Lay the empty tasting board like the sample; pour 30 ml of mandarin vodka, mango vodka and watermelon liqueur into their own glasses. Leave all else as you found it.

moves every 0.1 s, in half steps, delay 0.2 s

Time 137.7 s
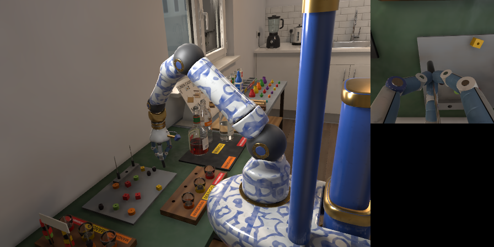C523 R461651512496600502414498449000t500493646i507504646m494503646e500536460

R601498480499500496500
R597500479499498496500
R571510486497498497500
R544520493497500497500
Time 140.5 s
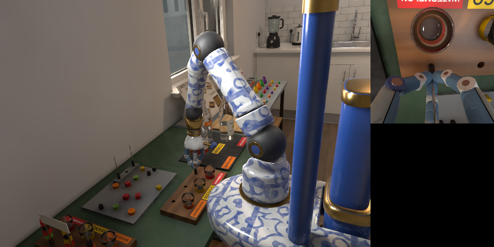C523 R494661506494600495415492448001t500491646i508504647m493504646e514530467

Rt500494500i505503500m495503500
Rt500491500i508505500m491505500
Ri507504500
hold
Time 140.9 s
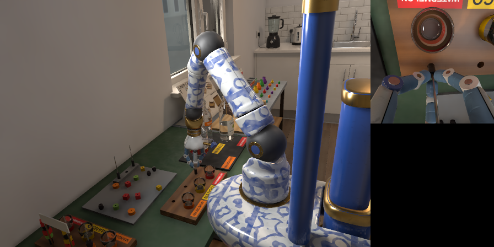C523 R494661506494600495415493448009t500487646i511506646m489506646e514530467

Rt500498501m498502501
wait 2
R500498500
R500490500
R500468500
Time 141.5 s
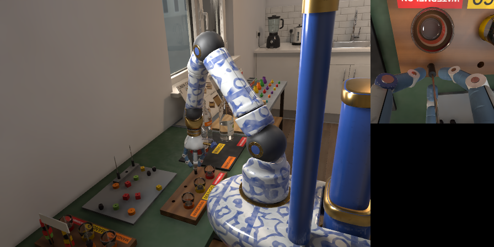C523 R494661506494600495415493448023t500480647i517510647m483510647e514530467

R500442500
R499418498
R496402499
R468412500
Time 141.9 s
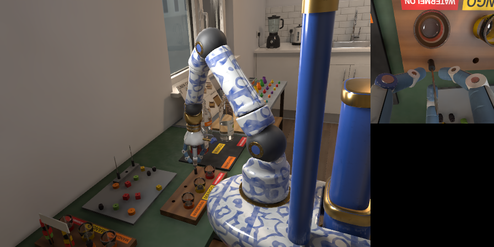C523 R494654506494600495415493448023t500480647i517510647m483510647e517527463

R438436505500500500500
R409466506502500499500
R396490506502502499500e446524502
R392502506502502499500
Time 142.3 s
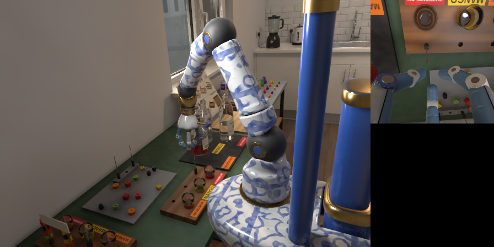C523 R487635507494600496415493448023t500480647i517510647m483510647e521521454

R389504505
R390504506503500501500
R390506506504500501500
R392506506
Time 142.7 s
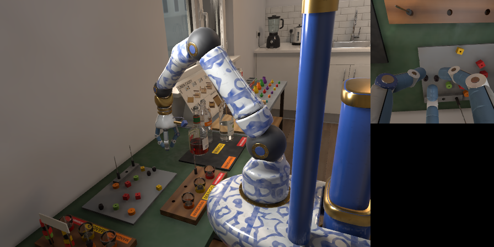C523 R464634508495600497414494449023t500480647i517510647m483510647e508527455

R392506506503502501500
R392506506503502501500
R392506506504502501500
R390504506
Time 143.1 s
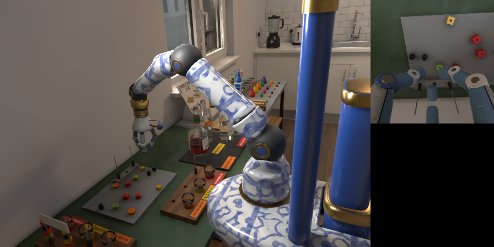C523 R439636509496600499414496450023t500480647i517510647m483510647e495538457

R394504507503500501500
R409506506503500501500
R429506503
R463504502
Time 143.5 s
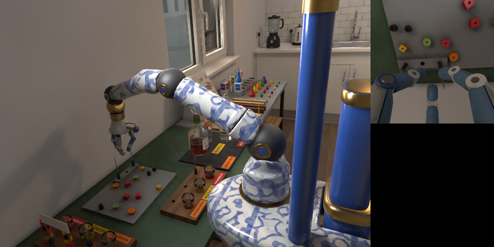C523 R416636510497600501413498450023t500480647i517510647m483510647e482557461

R489502504
R501500502501500502500
R501498502
hold
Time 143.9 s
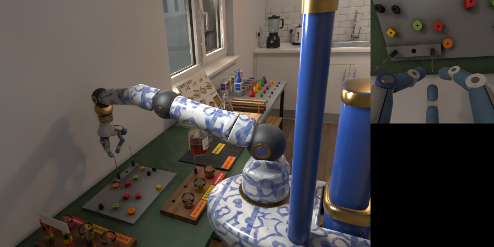C523 R406637510497600502413498451023t500480647i517510647m483510647e477573465

hold
R502524499
R503548497
R501566497
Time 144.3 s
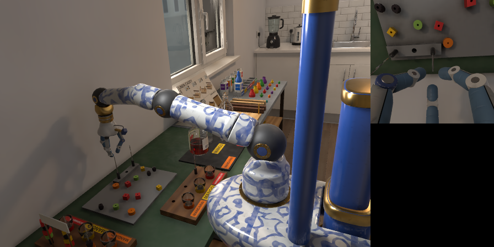C523 R406637510496600502413498451023t500480647i517510647m483510647e477572465

R500574500
R500568500
R500556500
R500538500
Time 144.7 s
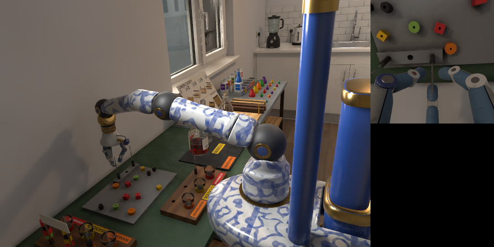C523 R406651509496600502413498451023t500480647i517510647m483510647e476575465

R500524500
R500510500
hold
hold
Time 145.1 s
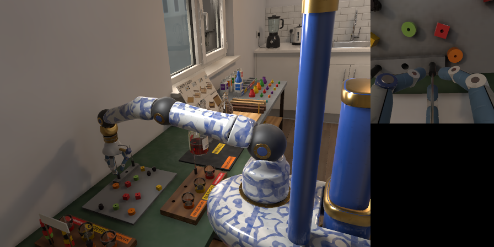C523 R407660509496600502413498451023t500480647i517510647m483510647e475579465

Rt500504500i498499500m503498500
Rt500506500i496498500m505497500
Rt500506500
Rt500506500i496497500m505497500
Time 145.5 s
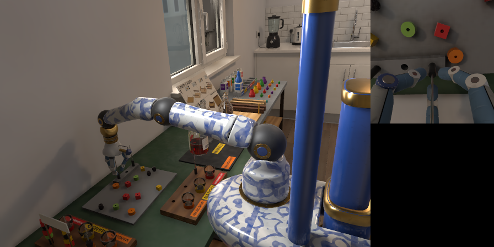C523 R407661509496600502413497451021t500482647i516509647m484509647e475579465

Rt500506500i496497500m505497500
Rt500506500i496497500m505497500
Rt500506500i495498500m505497500
Rt500505500i495498500m505497500
